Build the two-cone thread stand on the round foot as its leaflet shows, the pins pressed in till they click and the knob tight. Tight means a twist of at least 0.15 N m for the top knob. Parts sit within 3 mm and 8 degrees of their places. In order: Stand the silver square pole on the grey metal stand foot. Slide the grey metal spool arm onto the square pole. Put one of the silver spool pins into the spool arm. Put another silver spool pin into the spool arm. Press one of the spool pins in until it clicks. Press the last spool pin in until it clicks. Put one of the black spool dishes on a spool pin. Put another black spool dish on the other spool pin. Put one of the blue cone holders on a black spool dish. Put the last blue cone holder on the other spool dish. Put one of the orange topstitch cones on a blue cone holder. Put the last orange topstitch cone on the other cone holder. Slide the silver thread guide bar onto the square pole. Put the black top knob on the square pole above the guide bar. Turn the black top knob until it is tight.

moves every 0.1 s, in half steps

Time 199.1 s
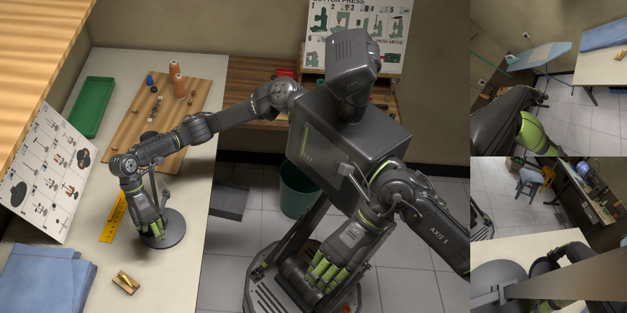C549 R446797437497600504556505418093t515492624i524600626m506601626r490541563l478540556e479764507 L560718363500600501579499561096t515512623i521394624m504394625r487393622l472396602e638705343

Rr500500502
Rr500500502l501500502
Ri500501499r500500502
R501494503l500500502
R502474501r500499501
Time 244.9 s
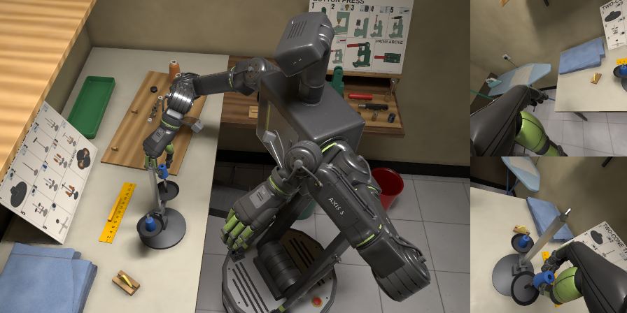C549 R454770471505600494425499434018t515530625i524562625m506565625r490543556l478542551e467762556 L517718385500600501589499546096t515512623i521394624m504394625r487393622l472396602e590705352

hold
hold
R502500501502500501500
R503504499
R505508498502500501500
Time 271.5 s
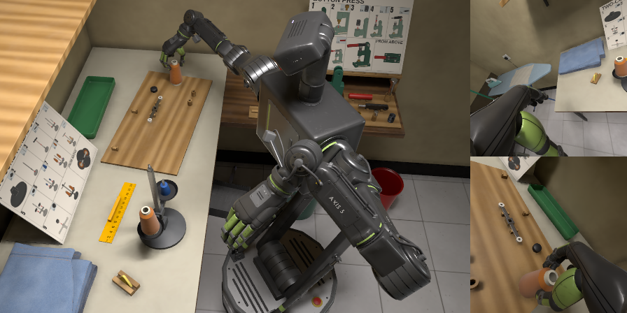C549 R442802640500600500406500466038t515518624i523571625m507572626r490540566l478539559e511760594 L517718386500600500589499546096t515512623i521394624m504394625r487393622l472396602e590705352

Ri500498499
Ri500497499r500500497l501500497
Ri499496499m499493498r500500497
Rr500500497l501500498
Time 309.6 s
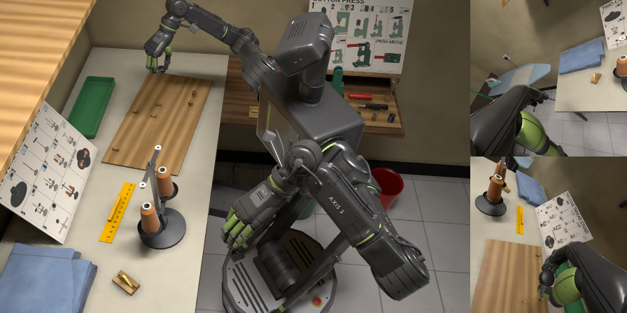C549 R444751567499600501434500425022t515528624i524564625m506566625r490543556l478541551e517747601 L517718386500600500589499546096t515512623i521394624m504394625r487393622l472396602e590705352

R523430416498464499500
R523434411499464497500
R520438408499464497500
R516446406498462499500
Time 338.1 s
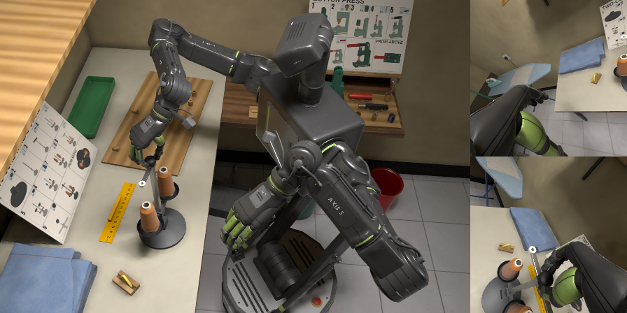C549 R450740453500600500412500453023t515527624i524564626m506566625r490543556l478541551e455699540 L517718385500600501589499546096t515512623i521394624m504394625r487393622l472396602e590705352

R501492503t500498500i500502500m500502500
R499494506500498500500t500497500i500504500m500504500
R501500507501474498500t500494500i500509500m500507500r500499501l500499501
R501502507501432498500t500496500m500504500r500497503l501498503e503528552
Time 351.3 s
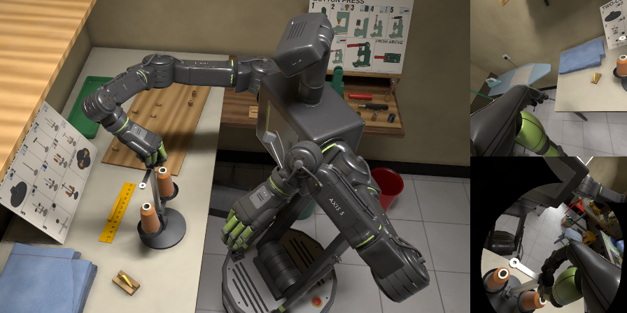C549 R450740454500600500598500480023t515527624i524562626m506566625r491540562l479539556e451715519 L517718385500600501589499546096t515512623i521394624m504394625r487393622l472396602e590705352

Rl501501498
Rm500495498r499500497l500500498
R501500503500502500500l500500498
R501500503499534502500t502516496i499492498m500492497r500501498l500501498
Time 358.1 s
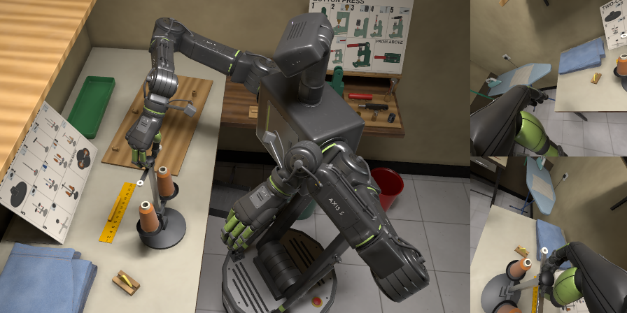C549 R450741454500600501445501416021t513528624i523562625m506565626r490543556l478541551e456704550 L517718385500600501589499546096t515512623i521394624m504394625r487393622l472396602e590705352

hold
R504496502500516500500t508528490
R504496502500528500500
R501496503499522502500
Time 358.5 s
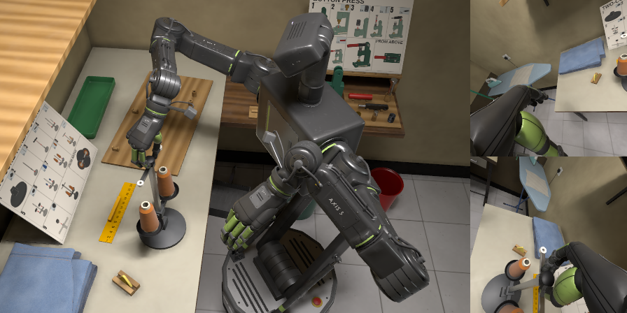C549 R450741454500600501437501422021t513528624i523562625m507566626r490543556l478541551e456703548 L517718385500600501589499546096t515512623i521394624m504394625r487393622l472396602e590705352

R501496503
hold
Rt509528490
hold
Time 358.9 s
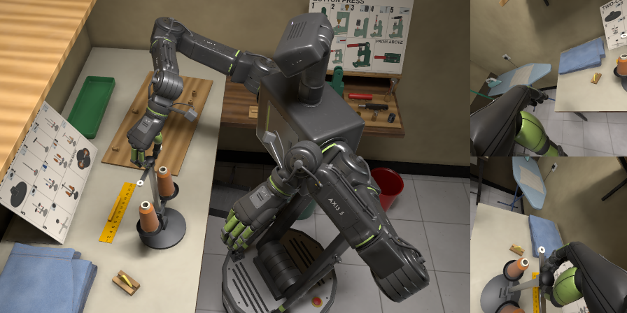C549 R450741454500600500435500424021t513528624i523562625m507565626r490543556l478541551e456702548 L517718385500600501589499546096t515512623i521394624m504394625r487393622l472396602e590705352

hold
hold
R503494503
hold
Rt509528489m499482491
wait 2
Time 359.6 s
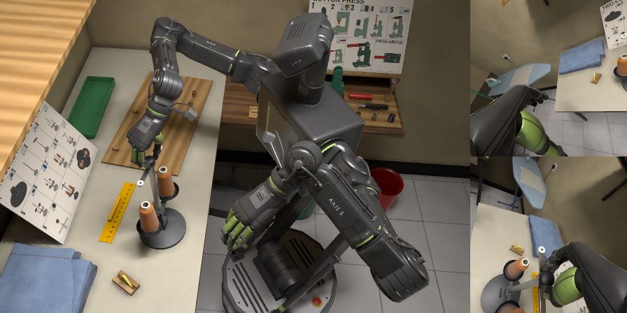C549 R450741454500600501435500424021t515528624i523562625m507565626r490543556l478541551e456702548 L517718385500600501589499546096t515512623i521394624m504394625r487393622l472396602e590705352

R503494503498510499500
R503494503498516499500
R501494503500512500500
R501494503
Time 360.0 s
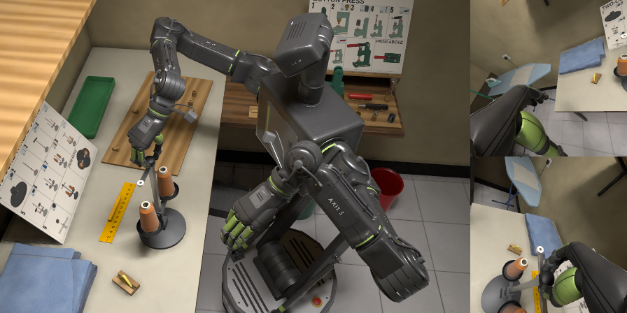C549 R450741454500600500430500429020t515528624i523562625m507566626r490543556l478541551e456702547 L517718385500600501589499546096t515512623i521394624m504394625r487393622l472396602e590705352

hold
hold
R503494503500480500500
R503494503500462500500t506521494i499492498m498485494
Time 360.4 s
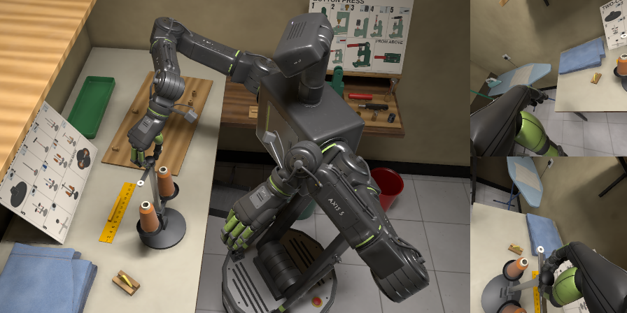C549 R450741454500600501434501425020t516528624i524562625m507565626r490543556l478541551e456702548 L517718385500600501589499546096t515512623i521394624m504394625r487393622l472396602e590705352

R500494504499474502500t501507498i500497499m499495498
Rt497499500i500501500m501502500
R502496501500498500500t497497500i500503500m501504500
Rt498496500i499504500m501505500
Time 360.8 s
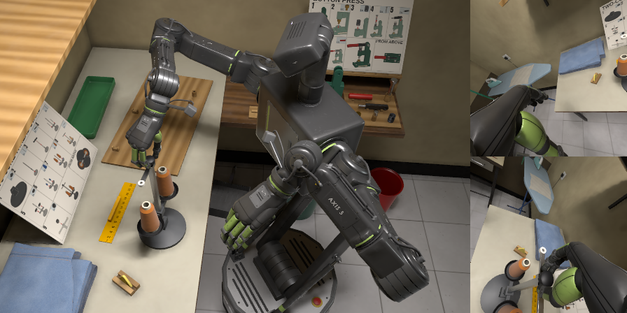C549 R450741454500600500444500417025t516526624i524565625m507568626r490543556l478541551e456704549 L517718385500600501589499546096t515512623i521394624m504394625r487393622l472396602e590705352

Rt499490499i500511500m500510499r500498504l500500503
Rt499493500i500509500m500507499l500499503
Rt500496500r500498507l501498506
Rm499500500r500500504l500499503
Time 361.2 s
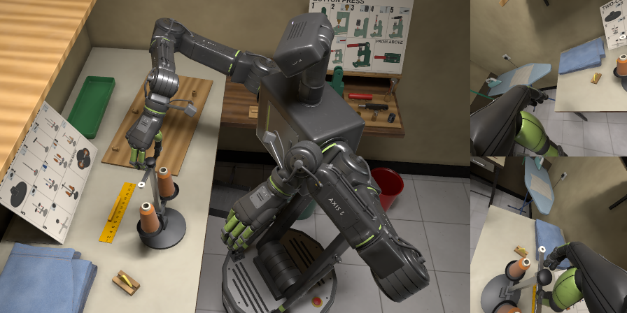C549 R450741454500600500444500417042t515518624i524574625m507576625r490541559l478541553e456704549 L517718385500600501589499546096t515512623i521394624m504394625r487393622l472396602e590705352

R503498503r500500502
R503498503r500500502l500500502
hold
Rr500500502
Rr500500502l500500502
hold
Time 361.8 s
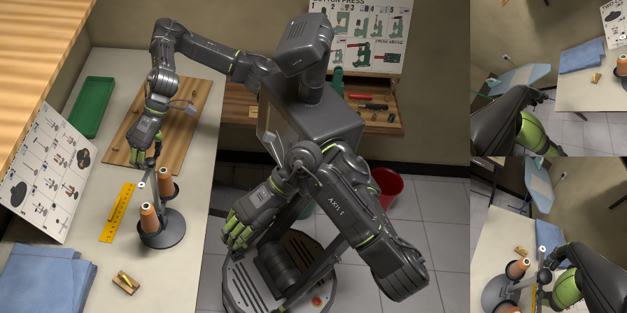C549 R450741454500600500444500417042t515518624i524575625m506576625r490541566l478540559e456704549 L517718385500600501589499546096t515512623i521394624m504394625r487393622l472396602e590705352

Rr500499501l501500501
hold
hold
R502500501e502494501
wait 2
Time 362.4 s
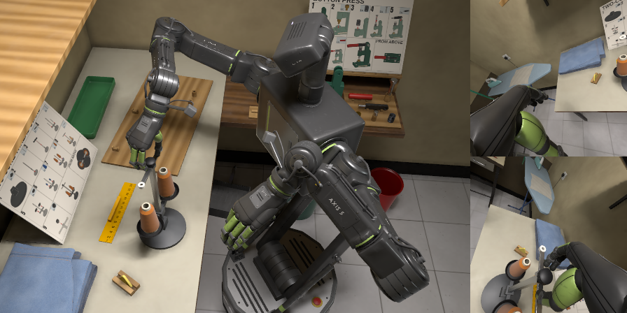C549 R450741454500600500444500417042t515518624i524575625m506576625r490540566l479540559e456703549 L517718385500600501589499546096t515512623i521394624m504394625r487393622l472396602e590705352

hold
R502498505
R502498510
R503498512
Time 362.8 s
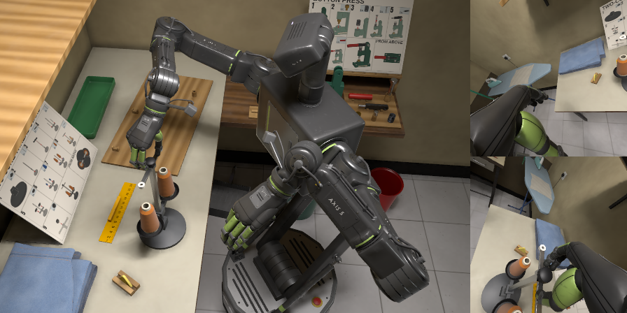C549 R450741454500600500444500417042t515518624i524575625m506576625r490540566l479540559e456703550 L517718385500600501589499546096t515512623i521394624m504394625r487393622l472396602e590705352

R505498513
R506498511
R504498511
R503498512
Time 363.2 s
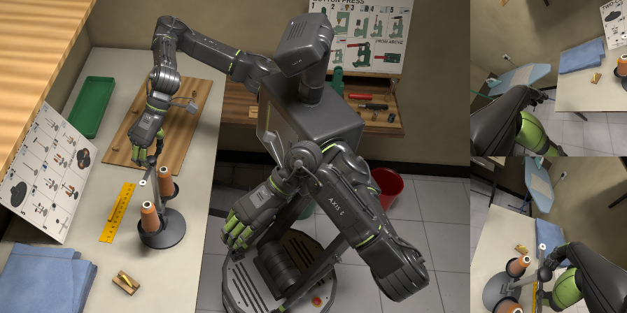C549 R451741457500600500444500417043t515518624i524575625m506576625r490540566l479540559e457704552 L517718385500600501589499546096t515512623i521394624m504394625r487393622l472396602e590705352

R503498512
R503498512
R505498513
R505498513
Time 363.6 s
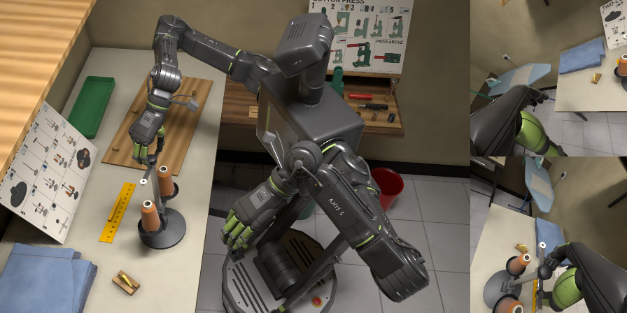C549 R451741459500600500444500417044t515518624i524578625m506576625r490540566l479540559e457704554 L517718385500600501589499546096t515512623i521394624m504394625r487393622l472396602e590705352

R500498500i499497500
Ri499495500
Ri499495500
Ri499496500
Ri500495500
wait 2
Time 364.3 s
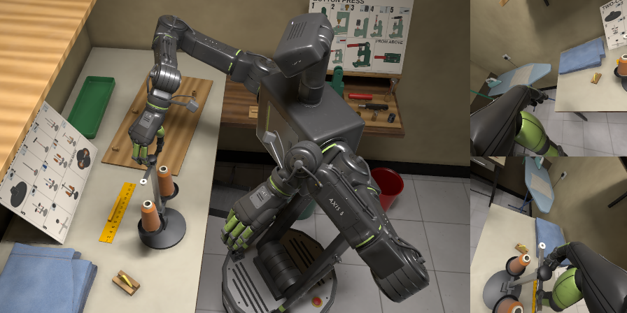C549 R451741458500600500444500417043t515518624i524576626m506576625r490540566l479540559e457704554 L517718385500600501589499546096t515512623i521394624m504394625r487393622l472396602e590705352

R501500498
R501500494i499496499
R500498491
R499498488
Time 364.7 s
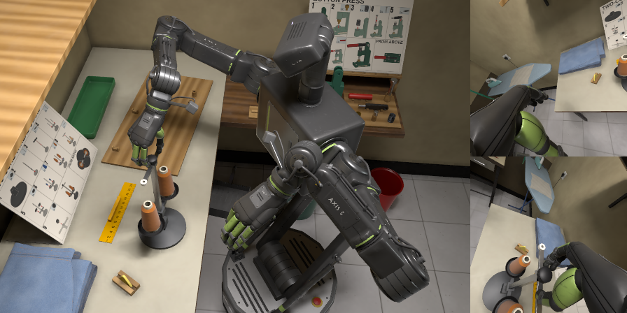C549 R451741457500600500444500417041t515518624i523573625m506576625r490540566l479540559e457704552 L517718385500600501589499546096t515512623i521394624m504394625r487393622l472396602e590705352

R499498488i499500500
R499498488i500502500
Ri501503500
hold
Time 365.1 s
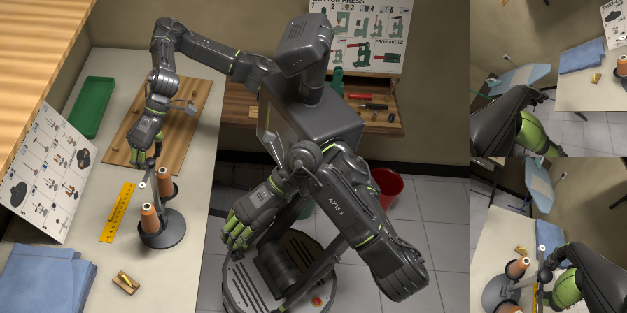C549 R450741454500600501444500417042t515518624i523574625m506576625r490540566l479540559e456704550 L517718385500600501589499546096t515512623i521394624m504394625r487393622l472396602e590705352

R501498503
hold
hold
R501486503
R501466503
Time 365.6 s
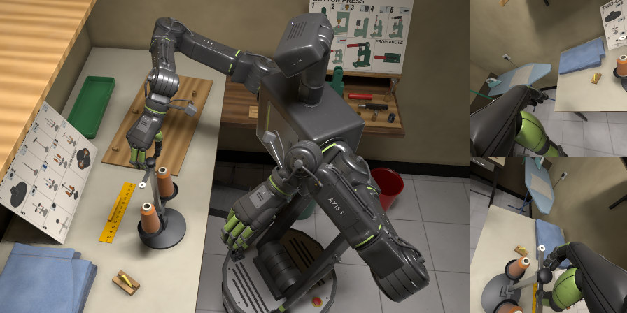C549 R450741454500600500444500417043t515518624i524575625m506576625r490540566l479540559e456703550 L517718385500600501589499546096t515512623i521394624m504394625r487393622l472396602e590705352

R506444507
R510428516
R519426535
R529434557
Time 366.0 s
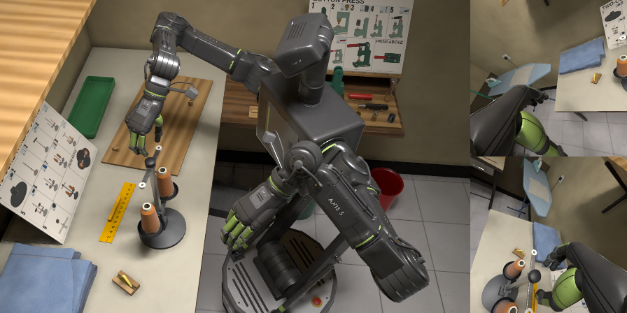C549 R452726457500600500444500417043t515518624i524575625m506576625r490540566l479540559e458699551 L517718385500600501589499546096t515512623i521394624m504394625r487393622l472396602e590705352

R535446573e529484553
R539456579501502498500
R540464577
R536472571
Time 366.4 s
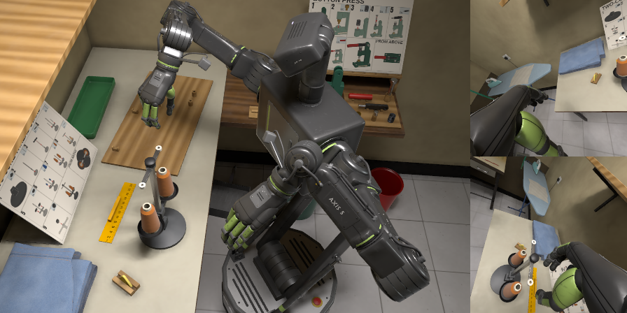C549 R460717474500600500443500418043t515518624i524575625m506576625r490540566l479540559e464697564 L517718385500600501589499546096t515512623i521394624m504394625r487393622l472396602e590705352

R529480557
R523486541
R513490524
R507494510
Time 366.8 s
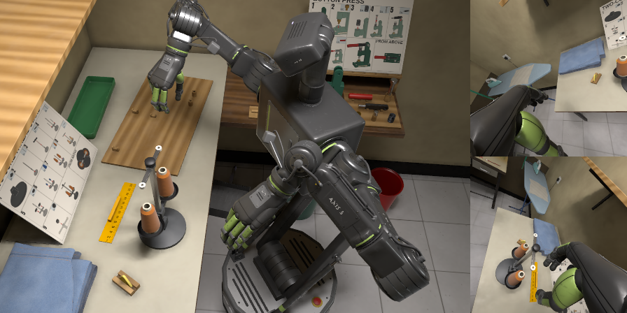C549 R464714483500600500443500418043t515518624i524575625m506576625r490540566l479540559e468699571 L517718385500600501589499546096t515512623i521394624m504394625r487393622l472396602e590705352

hold
hold
hold
hold
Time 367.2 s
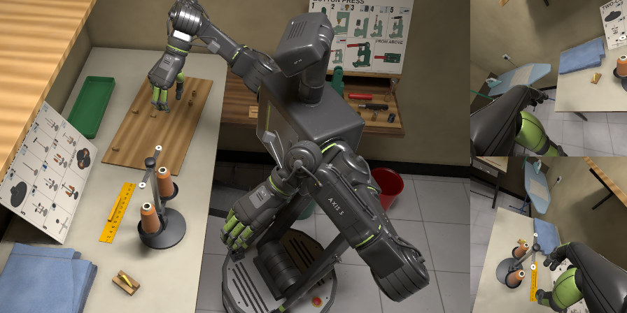C549 R464713483500600501443501418043t515518624i524575625m506576625r490540566l479540559e468699571 L517718385500600501589499546096t515512623i521394624m504394625r487393622l472396602e590705352

hold
hold
hold
hold
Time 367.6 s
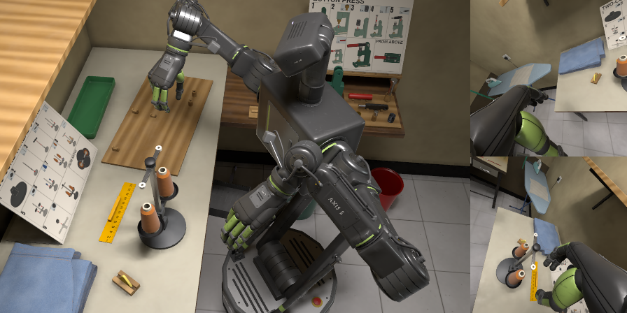C549 R464713483500600501443501418043t515518624i524575625m506576625r490540566l479540559e468699571 L517718385500600501589499546096t515512623i521394624m504394625r487393622l472396602e590705352

done
